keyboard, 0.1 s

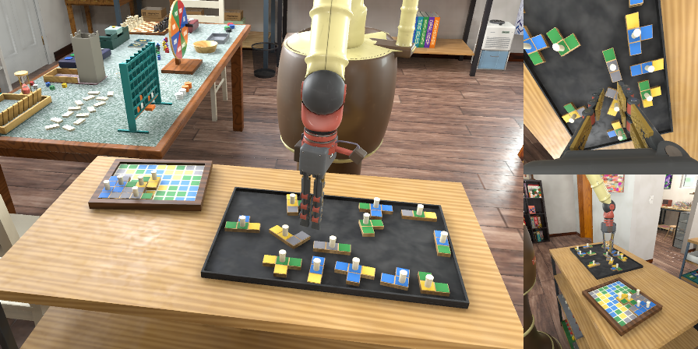R 114 586 825, 0 100 1, -42 0 -91, 28. Camera 668, 0 51 86, 100 0 0

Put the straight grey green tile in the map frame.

> d11 f3 s6
